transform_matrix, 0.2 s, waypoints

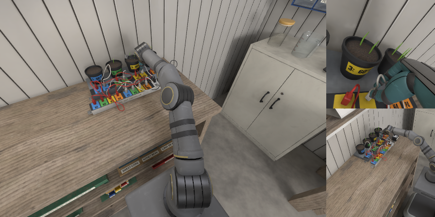R 719 -154 85, 23 12 -97, 77 -63 11, 0, tips 13 29 105, 14 47 106, 5 37 62. Base. Head -30 49. Camera 7 119 569, 57 -34 -75, -51 -86 0
matrix: 0.597 0.768 0.233 0.719 0.766 -0.632 0.119 -0.154 0.239 0.108 -0.965 0.085; gripper: 0.000; thumb: 0.013 0.029 0.105; index: 0.014 0.047 0.106; middle: 0.005 0.037 0.062
base: 0.000 0.000 0.000
head: -0.532 0.849

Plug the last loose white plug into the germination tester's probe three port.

matrix: 0.597 0.768 0.234 0.718 0.766 -0.632 0.119 -0.155 0.239 0.108 -0.965 0.082; thumb: 0.013 0.027 0.105; index: 0.015 0.041 0.105
